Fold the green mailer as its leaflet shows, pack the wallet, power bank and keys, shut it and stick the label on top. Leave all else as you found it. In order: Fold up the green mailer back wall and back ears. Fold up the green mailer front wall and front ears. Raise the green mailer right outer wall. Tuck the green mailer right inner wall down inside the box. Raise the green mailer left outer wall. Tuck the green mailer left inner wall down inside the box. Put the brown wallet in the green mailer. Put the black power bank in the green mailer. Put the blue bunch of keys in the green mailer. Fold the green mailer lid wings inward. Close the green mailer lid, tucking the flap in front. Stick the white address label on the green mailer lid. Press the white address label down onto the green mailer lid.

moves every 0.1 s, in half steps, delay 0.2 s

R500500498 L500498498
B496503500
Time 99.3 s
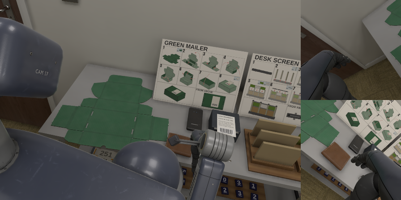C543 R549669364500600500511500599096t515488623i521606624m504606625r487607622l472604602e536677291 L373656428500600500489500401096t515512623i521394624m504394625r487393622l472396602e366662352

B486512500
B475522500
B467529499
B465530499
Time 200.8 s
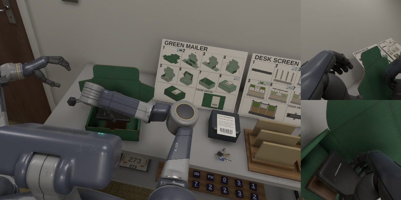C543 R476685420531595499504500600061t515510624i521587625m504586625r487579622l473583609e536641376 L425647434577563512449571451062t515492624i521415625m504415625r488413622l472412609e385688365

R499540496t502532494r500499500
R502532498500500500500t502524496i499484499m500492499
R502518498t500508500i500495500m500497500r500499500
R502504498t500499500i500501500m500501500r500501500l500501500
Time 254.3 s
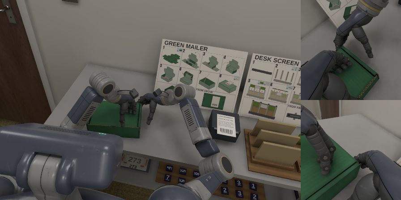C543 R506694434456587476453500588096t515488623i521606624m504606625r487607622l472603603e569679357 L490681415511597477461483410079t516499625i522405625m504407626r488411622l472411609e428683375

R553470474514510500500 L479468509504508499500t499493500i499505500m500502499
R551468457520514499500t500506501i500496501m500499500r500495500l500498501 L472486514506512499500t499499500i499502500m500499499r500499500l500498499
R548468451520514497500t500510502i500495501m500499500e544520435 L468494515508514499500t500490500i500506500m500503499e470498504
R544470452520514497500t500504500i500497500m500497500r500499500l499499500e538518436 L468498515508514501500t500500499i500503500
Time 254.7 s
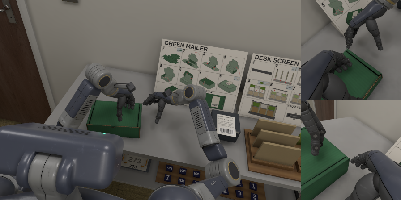C543 R516689431455588485457494590096t515490624i521603625m504604625r487604622l473600605e574679352 L487674416510597478457485411073t515496625i521408625m504408626r488407622l472406608e428679377

R544472452520514497500t500501500i500497500m500495500r500497500e531522435 L468498515508512501500t500494500i500504500r500503500l500502501
R544470452520514497500t500502500i500496500m500495500r500496500l500499501 L468498515506512499500t501485499i500510500m500506500r500506500l500504501
R546470451520514497500m500495500 L468498515506514499500t500499500i500501500m500501500
R544472452520516499500t500505500i500496500m500495500r500496500l500499501 L468500515508514499500t500491499i500506500m500504500r500506500l500505500
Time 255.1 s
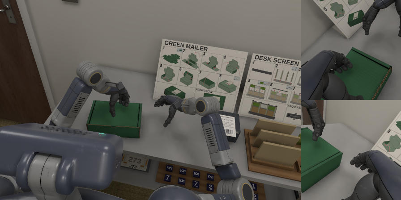C543 R526682422456590504467480592089t515496624i521598625m504601625r487601622l473596607e582684338 L480674420508598483448490415066t515492625i521412625m504410625r488410622l472409608e422680377

R544472453520516499500i500497500m500495500r500496500 L470500514508512499500t499505500i500501500m500504500l500502500
R546476455520514497500t500503500i500496500m500495500r500496500l500497501 L468498515506512499500t499500500i500504500m500505500r500505500l500505500
R547482457520514497500t500503500i500496500m500495500r500496500l500498501 L468498515506514499500t500502500i500502500m500505500
R549488459520514497500t500508500m500498500r500494500l500498501e491534439 L468498517508514501500t500497500i500504500m500505500r500505500l500505500
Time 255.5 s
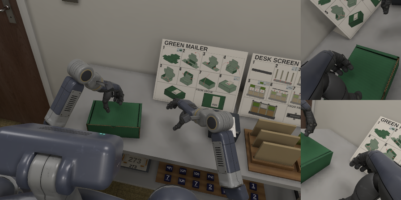C543 R538676411459588525479464591078t515501625i521593626m504594625r487595622l473593608e585692320 L473674424507599488439494421054t515486624i521418625m504416625r488417622l472415609e416681377

R549492461520514497500t500501500i500499500m500498500r500498500l499499501e484536440 L468498517508512501500m500505500l500503500
R550498465520514497500t500504500i500496500m500495500r500495500l500496501e472542443 L470498514508512499500t500496500i500505500m500505500r500505500l500505500
R552504469520514497500t500503500r500495500e463546449 L468500515506514499500t500497500m500505500
R552508470520514497500t500503500i500496500m500495500l500495500e457548451 L468500515506514499500t501493499i500504499m500501500r500505500l500505500
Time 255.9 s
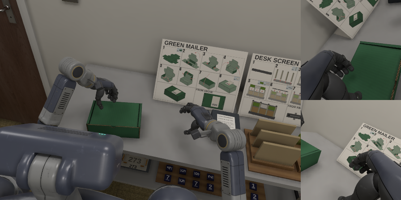C543 R549674404465583543488450586070t515505625i521589626m504590625r487590622l472589609e581701307 L466674428506600493431499428046t515483624i521423625m504422625r488423622l472420609e412681376

R552510470520516499500t500503500i500496500m500495500r500495500e450548457 L468498515508512499500t500499500i500503500m500502500r500503500
R552510470520516499500t500503500i500496500m500495500r500495500l500496500 L468498515508512499500t500497500i500505500m500504500r500505500l500505500
R555510472520514497500t500503500i500496500m500495500r500495500l500497500e435550481 L468498515506514501500t500497500
R555510472522514497500t500504500i500496500m500495500r500495500l500495500e424552503 L468498515506514501500t500496500i500505500m500504500r500505500l500505500
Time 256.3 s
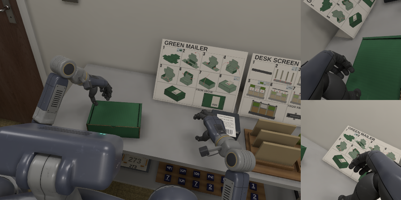C543 R560676399471576557497439579061t515508625i521585626m504584625r487584622l473584609e573709299 L460674431506600497425502434039t515480624i521427625m504425625r488427622l472425609e409681376

R555512472520514497500t500504500i500495500m500495500r500495500e421548513 L470498514508512499500t500496500i500504500m500504500
R553514472520516497500t500509500i500495500m500495500r500495500l500496500e426540518 L475500512506510499500t500497500m500504500
R553514472520516497500t500504500i500495500m500495500r500495500l500497500e434530517 L486500504t500499500i500501500m500500501
R552512470520514497500t500504500i500494500m500495500r500495500l500496500e445520510 Lt501489498i500506499m500502500
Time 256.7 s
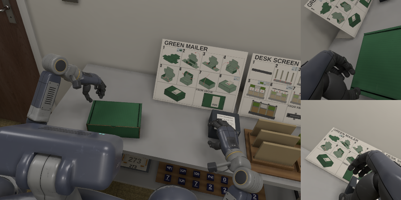C543 R573678394479567572504427569051t515513625i521579626m504578625r487578622l473579609e557720298 L454674435505600501419505442030t515476624i521432625m504430625r488432622l472430609e405680376

R553512472520514497500t500504500i500494500m500495500r500496500l500496500e456514504 L500498498t500498500i500501500m500501500
R548516481518514499500i500495500m500496500r500496500l500496500e464512505 Lt501488497i500507498m500505498
R535520503512510498500t500505500e477508507 Lt499504501i500497501m500501500
R520520515506506499500t500506499i500496499e489502506
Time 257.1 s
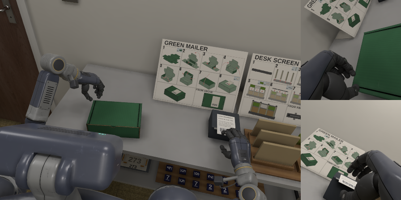C543 R585681389489555583510418556038t515519625i521572626m504572625r487572622l473574609e544725300 L453674435505600502418505443021t516470623i521436625m504432625r488432622l472431609e405680376

Rt501514497i500492498m500496499
R500502500502500500500t500501500i501500500m500499500
R498498498i500502501
Ri500504501m500502501
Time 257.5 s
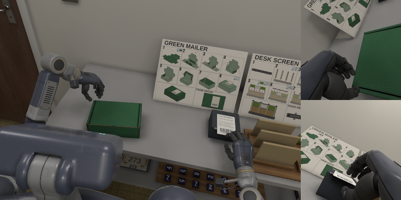C543 R589684391492551585512415552024t516529623i521566624m504569625r487570622l472573609e541726301 L453674435505600502418505443024t515473624i521433626m504433625r488432622l472431609e405680376

R499500506
R503504522
R505506536
R506506540
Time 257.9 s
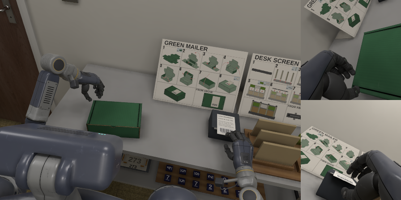C543 R589684392492551586511415551031t515524624i521569625m504570626r487570622l472573609e541726301 L453674435505600502418505443025t515473624i521433626m504433625r488432622l472431609e405680376

R505504536500498500500
R504502528
R502502518
R501500508
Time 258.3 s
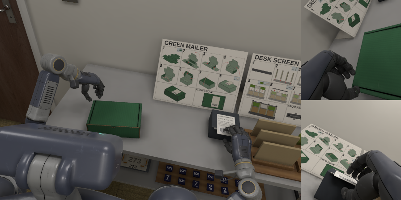C543 R590686401491551585511415552031t515524624i521570625m504570626r487570622l472573609e545725302 L453674435505600502418505443025t515473624i521433626m504433625r488432622l472431609e405680376

hold
hold
Rt500506500i500495500m500494500r500495500l500495500
hold
Rt500506500i500495500m500494500r500494500l500495500
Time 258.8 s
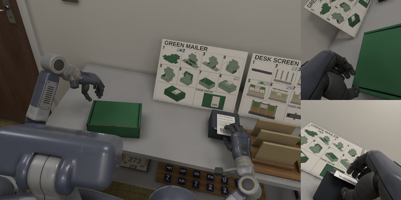C543 R591686402491551586511415552029t515525625i521569625m504569626r487569622l472572609e547724303 L453674435505600502418505443025t515473624i521433626m504433625r488432622l472431609e405680376

Rt500505500i500495500m500494500r500494500l500495500
Rt500504500i500495500m500494500r500494500l500495500
Rt500504500i500495500m500494500r500494500l500495500
Rt500505500i500495500m500494500r500494500l500494500
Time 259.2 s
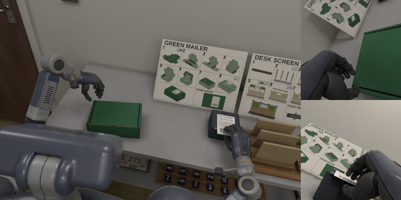C543 R591686402491551586511415552016t515531625i521563626m504562626r487563622l472566609e546724303 L453674435505600502418505443025t515473624i521433626m504433625r488432622l472431609e405680376

Rt500505500i500495500m500494500r500494500l500494500
Rt500505500i500494500m500499500r500494500l500494500
Rt500505500i500494500m500499499r500499499l500494500
Rt500506500i500494500
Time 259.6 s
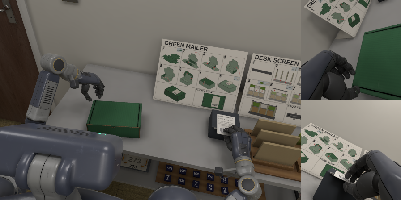C543 R591686402491551586511415552006t515536625i521557626m504557627r487556622l472558609e546724303 L453674435505600502418505443025t515473624i521433626m504433625r488432622l472431609e405680376

Rt500505498i500498499m500496499r500497499l501495500
Rt500509497i500497498m500495499r500498499
Rt501513495i499495497m500494498
Rr501497499
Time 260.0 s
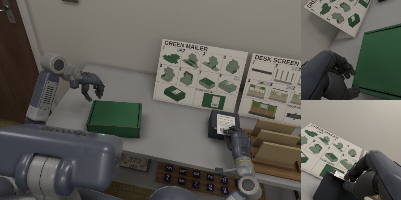C543 R591686402491551586511415551003t515537625i521553626m504556626r487556622l472552610e546724303 L453674435505600502418505443025t515473624i521433626m504433625r488432622l472431609e405680376

Rt501511496r501498499
Rt501509497
Rm501494497
hold
R500500500
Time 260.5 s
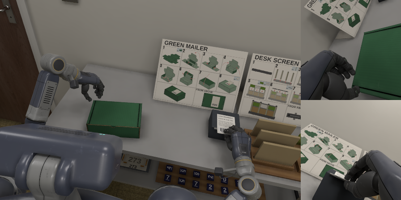C543 R591685402491550586511415551000t515540624i520553625m503556626r488555621l473551609e547724303 L453674435505600502418505443025t515473624i521433626m504433625r488432622l472431609e405680376

R500490502
R501478504
R501468504i500494498r500499500l500499500
R501460504
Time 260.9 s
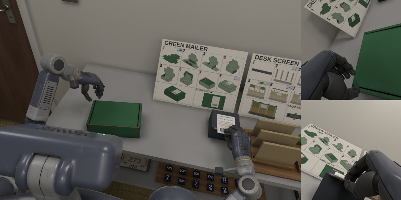C543 R591685402491551586511415551000t515540624i520553625m504555625r488555621l473551609e547724303 L453674435505600502418505443025t515473624i521433626m504433625r488432622l472431609e405680376

R501450506
R501440506e547478506
R501428506e555472506
R493418505e558468512
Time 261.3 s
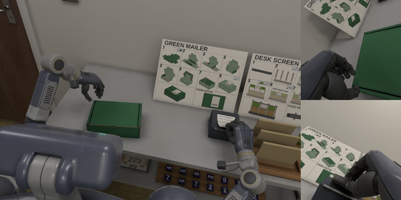C543 R591677404491551586511415552000t515541624i521552625m504553625r488554621l473550610e553722305 L453674435505600502418505443025t515473624i521433626m504433625r488432622l472431609e405680376

R477412507e557464516
R451428511498500500500
R421460515496498501500
R402486520496496501500
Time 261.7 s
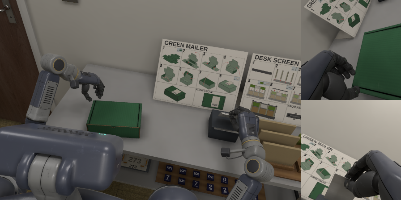C543 R590660406491551585511415552000t515541624i521552625m504553625r488554621l473550609e566715307 L453674435505600502418505443025t515473624i521433626m504433625r488432622l472431609e405680376

R396498523496496501500
R396500523496498501500
R398498520496498501500i500493497m500498499
R398498520496496501500e493498535
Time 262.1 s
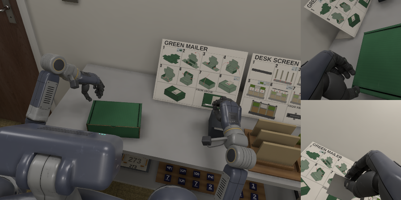C543 R570655410489554583510417555000t515541624i521552625m504553625r488554621l473550609e566714312 L453674435505600502418505443025t515473624i521433626m504433625r488432622l472431609e405680376

R398500520494496501500e494494541
R398500522494496501500e491492550
R396498523496496501500e486490557
R396498521496496501500e482488561
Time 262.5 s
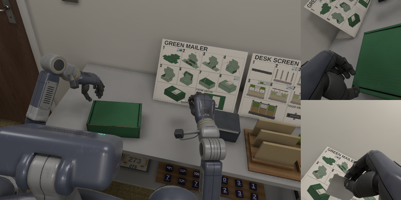C543 R548655415487557581509419559000t516541624i521552625m504553625r488554621l473550609e564714320 L453674435505600502418505443025t515473624i521433626m504433625r488432622l472431609e405680376

R398498520494498501500e481484565
R400500522494498501500
R400500522496496501500
R398500522496496501500
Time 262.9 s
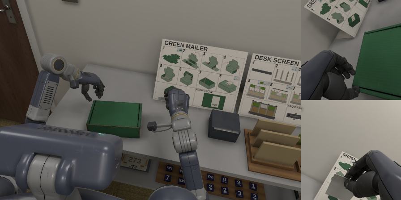C543 R525655420484560578508422562000t516541624i521552625m504553625r488554621l473550609e560711333 L453674435505600502418505443025t515473624i521433626m504433625r488432622l472431609e405680376

R398498520496498501500
R398502518496498501500e458474560
R399510516496498501500e456478548
R409516511498498500500e454488535
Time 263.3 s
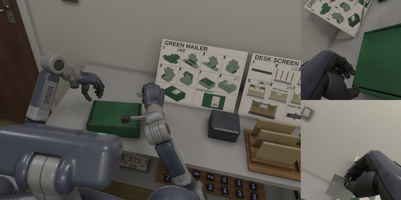C543 R503656425482563576507424565000t516541624i521552625m504553625r488554621l473550609e551707347 L453674435505600502418505443025t515473624i521433626m504433625r488432622l472431609e405680376

R422520505
R447518499
R475508497
hold
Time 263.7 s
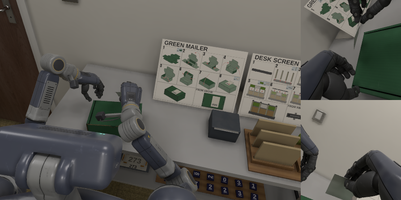C543 R483659427481564574507425566000t516541624i521552625m504553625r488554621l473550609e542704355 L453674435505600502418505443025t515473624i521433626m504433625r488432622l472431609e405680376

hold
hold
hold
R501518494
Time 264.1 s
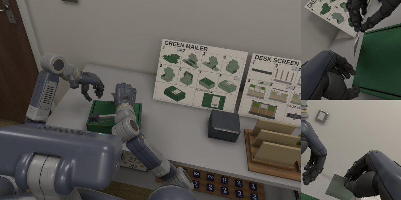C543 R480660427481564574507425566000t516541624i521552625m504553625r488554621l473550609e540704356 L453674435505600502418505443025t515473624i521433626m504433625r488432622l472431609e405680376

R500534486 L504500497
R501538476 L526504496
R500532470 L550510495
R500532468 L566512495
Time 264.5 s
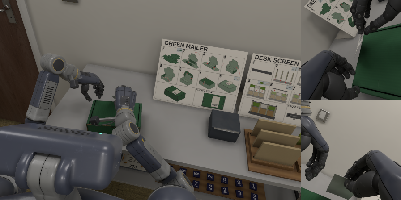C543 R480665425481564574507425566000t516541624i521552625m504553625r488554621l473550609e540709350 L453674435505600502418505443025t515473624i521433626m504433625r488432622l472431609e406680376

R500534468e505526461 L570512494
R500536472 L570514494
R499536476 L568516495
R499536480 L560518496
